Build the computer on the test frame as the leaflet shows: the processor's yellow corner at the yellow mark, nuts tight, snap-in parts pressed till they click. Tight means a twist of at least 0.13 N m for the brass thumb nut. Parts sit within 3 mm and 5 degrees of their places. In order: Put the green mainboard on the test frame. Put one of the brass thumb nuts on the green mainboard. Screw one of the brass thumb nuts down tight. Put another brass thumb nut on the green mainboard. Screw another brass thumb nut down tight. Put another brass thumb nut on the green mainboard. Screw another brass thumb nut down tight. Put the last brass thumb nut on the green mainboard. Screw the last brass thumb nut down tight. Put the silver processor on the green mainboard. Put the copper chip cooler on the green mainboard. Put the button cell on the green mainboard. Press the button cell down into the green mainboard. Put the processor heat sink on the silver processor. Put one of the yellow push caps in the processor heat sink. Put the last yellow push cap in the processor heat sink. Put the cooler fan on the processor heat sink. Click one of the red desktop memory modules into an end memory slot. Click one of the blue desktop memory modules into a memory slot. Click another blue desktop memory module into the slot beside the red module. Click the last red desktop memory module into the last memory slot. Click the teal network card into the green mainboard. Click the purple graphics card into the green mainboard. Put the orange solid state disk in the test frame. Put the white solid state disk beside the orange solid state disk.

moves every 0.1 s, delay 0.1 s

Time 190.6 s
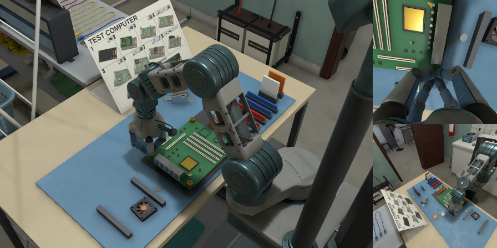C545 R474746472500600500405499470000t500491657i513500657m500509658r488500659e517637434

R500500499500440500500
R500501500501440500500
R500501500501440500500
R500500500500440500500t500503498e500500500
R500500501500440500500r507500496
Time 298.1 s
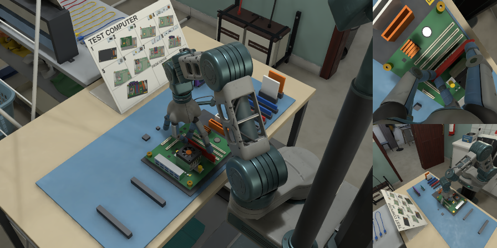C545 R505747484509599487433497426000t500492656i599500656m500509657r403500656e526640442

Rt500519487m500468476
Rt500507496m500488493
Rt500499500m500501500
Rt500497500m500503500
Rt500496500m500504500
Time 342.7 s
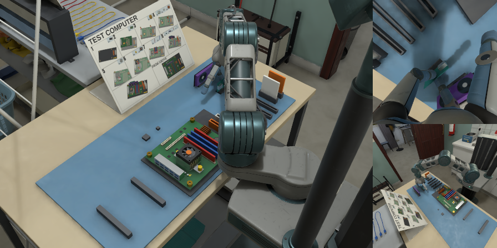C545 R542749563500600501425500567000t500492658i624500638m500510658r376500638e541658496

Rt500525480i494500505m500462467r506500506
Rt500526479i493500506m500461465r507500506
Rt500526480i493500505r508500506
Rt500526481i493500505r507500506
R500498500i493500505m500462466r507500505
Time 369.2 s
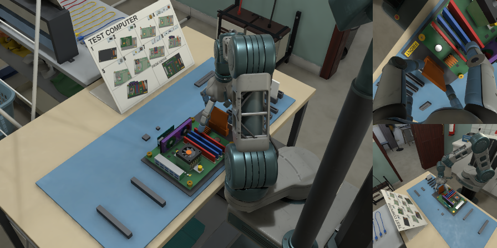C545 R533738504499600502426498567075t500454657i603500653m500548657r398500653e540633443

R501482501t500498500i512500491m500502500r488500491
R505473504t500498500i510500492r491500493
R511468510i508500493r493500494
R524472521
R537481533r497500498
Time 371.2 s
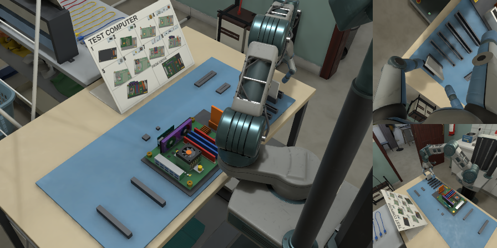C545 R584730549500600500425500566080t500451657i624500638m500550657r376500638e558647484

hold
R500506500
R500512500e502509503
R500516500
R500518500
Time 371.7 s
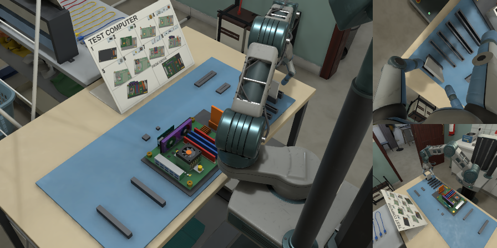C545 R584733549500600500425500566080t500451657i624500638m500550657r376500638e558648484

R500517500
R500512500
R500506499
hold
hold
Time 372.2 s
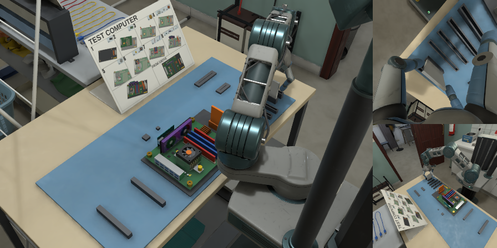C545 R584740548500600500425500566080t500451657i624500638m500550657r376500638e559651485

Rt500505500m500495500
hold
Rt500505500m500495500
Rt500505500m500495500
Rt500505500m500495500
Rt500499500m500495500
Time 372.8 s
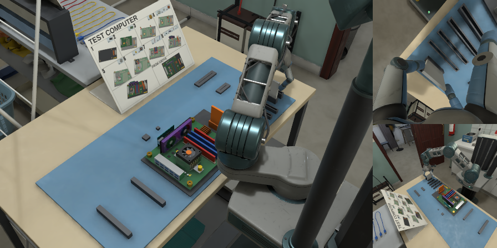C545 R584740548500600500425500566069t500457657i624500638m500544657r376500638e559651485

Rt500510497i498500501m500483495r502500501
Rt500523492i496500504m500467487r504500504
Rt500532486i493500506m500456477r507500506
Rt500531487i493500505m500456477r507500505
Rt500531487i493500505m500455476r507500505
Rt500530488i493500505r507500505
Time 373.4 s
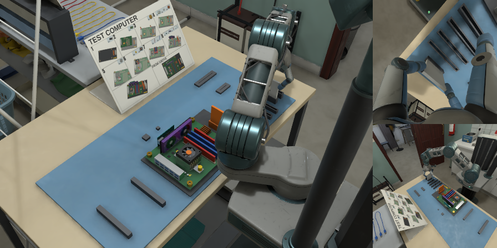C545 R584740548500600500425500566063t500460656i618500644m500541657r382500644e559651485

Ri493500505r507500505
R500499500i493500505r507500505
R500491500i493500505r507500505
R500482500i493500504r507500504
R500472500i494500504r507500504
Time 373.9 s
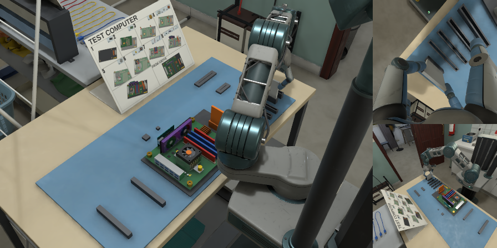C545 R584738548500600500425500566063t500460656i607500651m500541657r393500651e558650485

R498467498
R485469488i497500502m500454476r504500502
R470474476i500500499
R460482466
R456489462i500500499r503500501
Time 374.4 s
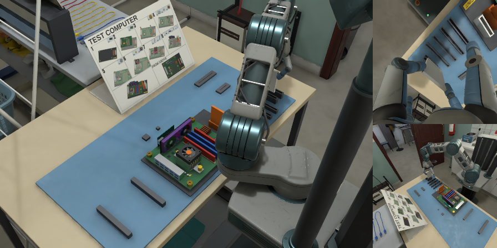C545 R578723544500600501425500566063t500460656i601500655m500541657r400500655e554642477

R454494461i496500502
R452496461e483489458
R452499460
R454501461
R459508466
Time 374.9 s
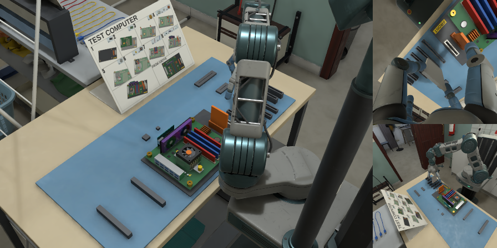C545 R553720523500600501425500566063t500460656i598500656m500541657r403500656e544634454

R467515473
R481519484
R493519495
R499512500
hold
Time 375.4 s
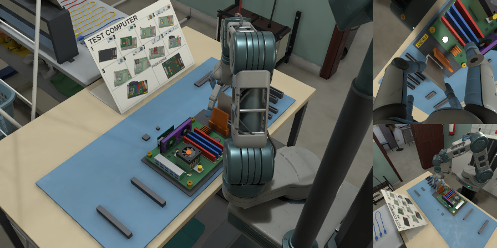C545 R539728511501600500425500566063t500460656i598500656m500541657r403500656e540633445

hold
hold
R501503501500500501500
R502507500
R502508500500500501500
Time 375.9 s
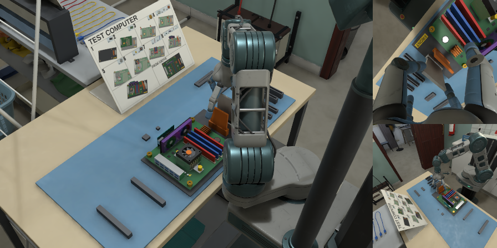C545 R539729511500600500425500566063t500460656i598500656m500541657r403500656e541633446

R500506500
R500503500
hold
R500500500
hold
R500501500
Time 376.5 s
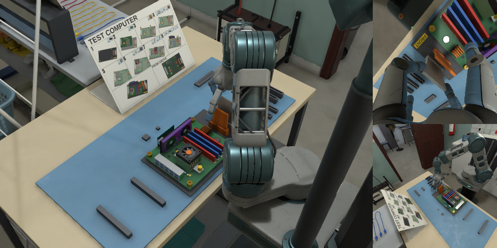C545 R539732511499600500425499566063t500460656i598500656m500541657r403500656e541634447

R500507500
R500514500
R500515500
R500511500
R500505500
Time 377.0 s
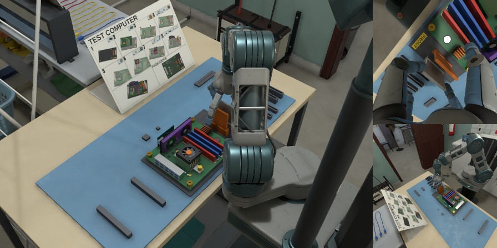C545 R539737511499600500425499566063t500460656i598500656m500541657r403500656e541635449

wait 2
R500501500t500515496m500475491
Rt500501500m500501500
Rt500498500m500502500
Rt500496500m500504500
Rt500496500m500503500
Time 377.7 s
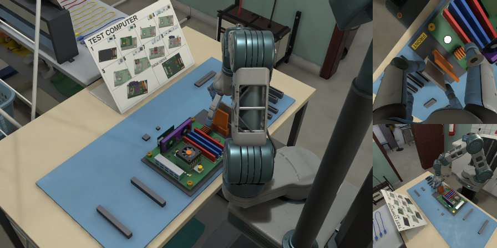C545 R539738511499600500425499566068t500457656i598500656m500544657r403500656e541635449

hold
Ri510500495m500503500r490500495
Rt500498501i515500491r482500490
R500495500i515500491r482500489
R500486500i514500490r486500490
R500476500t500499500i512500490r489500491
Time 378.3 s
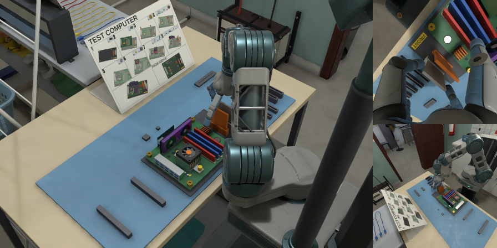C545 R539737511499600500425499566076t500453657i610500649m500548657r388500648e541635449

R500468500i509500492r492500493
R500462500i506500495
R500457501i503500498e501495485
R500460501499500499500
R501469500
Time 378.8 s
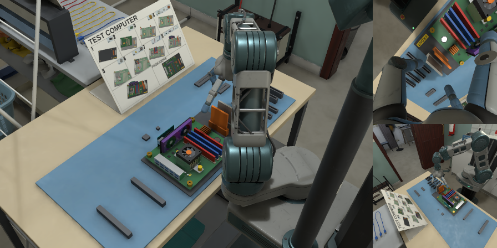C545 R539719511499600501425499566078t500452657i624500638m500548657r377500639e541631442

R500481500r499500500
hold
hold
R500500501
hold
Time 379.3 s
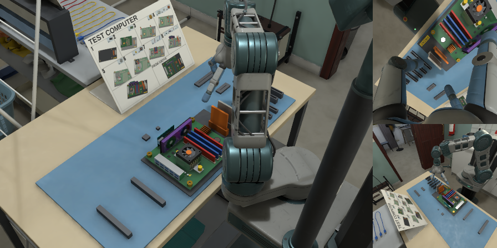C545 R539710511500600500425500566078t500452657i624500638m500548657r376500638e541630440

hold
hold
hold
hold
hold
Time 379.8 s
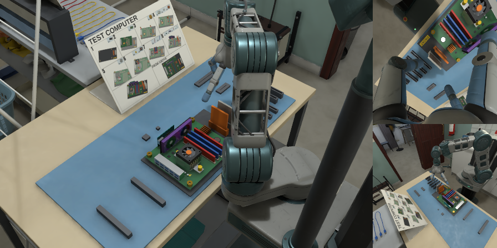C545 R539710511500600500425500566078t500452657i624500638m500548657r376500638e540630441

hold
hold
hold
hold
hold
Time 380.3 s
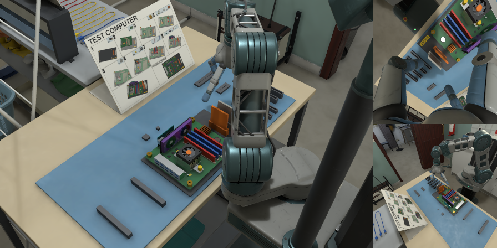C545 R539710511500600500425500566078t500452657i624500638m500548657r376500638e540630441

done
